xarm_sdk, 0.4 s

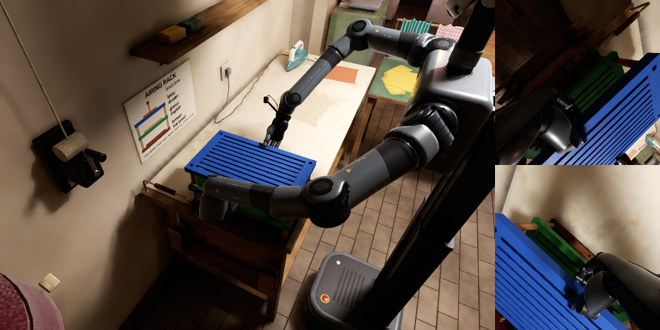R 570 51 1064, -2 98 -20, 11 -20 -97, 17, tips 17 29 123, 25 63 125, 6 61 125, -14 60 121. L 569 297 1062, 5 -100 -5, -14 -5 99, 16, tips 17 -30 123, 25 -63 125, 6 -61 125, -14 -59 121. Base. Camera 169 935 1885, 35 -64 -69, -88 -48 0
right.set_servo_cartesian([569.8, 51.0, 1063.6, -101.7, -6.0, 2.5])
right.set_gripper_position(148)
right.move_thumb(16.7, 29.1, 123.4)
right.move_index(25.0, 63.0, 124.8)
right.move_middle(5.6, 61.5, 124.5)
right.move_ring(-13.7, 59.9, 120.8)
left.set_servo_cartesian([569.2, 297.4, 1062.2, 92.6, -8.0, 2.7])
left.set_gripper_position(140)
left.move_thumb(16.7, -30.0, 123.2)
left.move_index(25.0, -63.4, 124.8)
left.move_middle(5.6, -61.3, 124.9)
left.move_ring(-13.6, -58.9, 120.9)
base.move(0.0, 0.0, 0.0)

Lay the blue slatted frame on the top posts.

right.set_servo_cartesian([568.4, 50.8, 1060.5, -101.9, -6.0, 2.7])
right.set_gripper_position(15)
right.move_thumb(19.1, 55.4, 114.2)
right.move_index(24.0, 47.2, 119.5)
right.move_middle(5.6, 52.7, 120.6)
right.move_ring(-13.7, 53.9, 118.3)
left.set_servo_cartesian([568.3, 297.1, 1060.1, 92.8, -8.1, 2.8])
left.set_gripper_position(5)
left.move_thumb(19.0, -55.7, 113.3)
left.move_index(24.0, -44.1, 116.9)
left.move_middle(5.6, -55.0, 122.6)
left.move_ring(-13.6, -55.7, 119.9)
